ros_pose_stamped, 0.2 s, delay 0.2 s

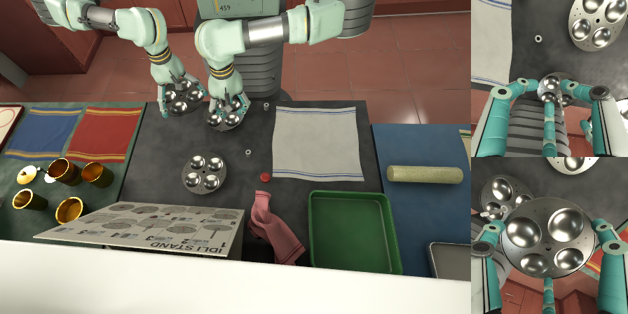R 406 -174 163, 0 0 -100, 9 -100 0, 142, tips 0 -83 145, 71 38 147, -68 36 147. L 460 -1 163, 0 0 -100, 68 -74 0, 42, tips 0 29 146, 25 -14 146, -25 -15 146. Base. Camera 905 123 751, -43 -14 -89, -9 99 -12
right_pose: {position: {x: 0.4061, y: -0.1736, z: 0.1627}, orientation: {x: 0.999, y: 0.047, z: 0.002, w: 0.001}}
right_gripper: {position: 0.1421}
right_thumb: {thumb_x: 0.0000, thumb_y: -0.0831, thumb_z: 0.1453}
right_index: {index_x: 0.0713, index_y: 0.0377, index_z: 0.1467}
right_middle: {middle_x: -0.0679, middle_y: 0.0362, middle_z: 0.1475}
left_pose: {position: {x: 0.4596, y: -0.0015, z: 0.1627}, orientation: {x: 0.932, y: 0.362, z: -0.001, w: 0.000}}
left_gripper: {position: 0.0417}
left_thumb: {thumb_x: 0.0000, thumb_y: 0.0286, thumb_z: 0.1461}
left_index: {index_x: 0.0251, index_y: -0.0141, index_z: 0.1462}
left_middle: {middle_x: -0.0251, middle_y: -0.0147, middle_z: 0.1461}
base: {forward: 0.0000, left: 0.0000, turn_left: 0.000}

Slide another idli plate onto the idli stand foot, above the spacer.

right_pose: {position: {x: 0.3931, y: -0.1649, z: 0.1622}, orientation: {x: 0.999, y: 0.041, z: -0.001, w: 0.001}}
right_gripper: {position: 0.1295}
right_thumb: {thumb_x: 0.0010, thumb_y: -0.0641, thumb_z: 0.1503}
right_index: {index_x: 0.0553, index_y: 0.0228, index_z: 0.1516}
right_middle: {middle_x: -0.0547, middle_y: 0.0243, middle_z: 0.1504}
left_pose: {position: {x: 0.5052, y: 0.0273, z: 0.1317}, orientation: {x: 0.754, y: 0.657, z: 0.000, w: 0.003}}
left_gripper: {position: 0.0418}
left_thumb: {thumb_x: 0.0000, thumb_y: 0.0282, thumb_z: 0.1461}
left_index: {index_x: 0.0244, index_y: -0.0142, index_z: 0.1462}
left_middle: {middle_x: -0.0252, middle_y: -0.0148, middle_z: 0.1460}
